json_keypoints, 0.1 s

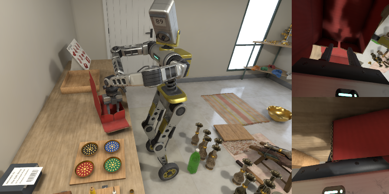R 470 -65 27, 57 -1 -82, -10 99 -8, 16. L 452 163 82, 0 0 -100, -100 -10 -1, 46. Base. Camera 556 1011 706, -30 -80 -53, -94 33 3
{"right": {"points": [401.9, -64.4, 125.5, 471.8, -82.8, 28.1, 468.4, -47.5, 25.4]}, "left": {"points": [451.1, 162.5, 201.6, 419.0, 159.5, 81.4, 484.3, 165.9, 81.8]}, "base": [0.0, 0.0, 0.000]}

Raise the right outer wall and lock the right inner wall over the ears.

{"right": {"points": [401.2, -64.8, 110.8, 472.9, -78.4, 14.5, 470.2, -50.1, 12.7]}, "left": {"points": [455.7, 172.4, 207.6, 425.1, 171.5, 87.7, 485.7, 172.7, 87.5]}, "base": [0.1, 0.1, 0.000]}
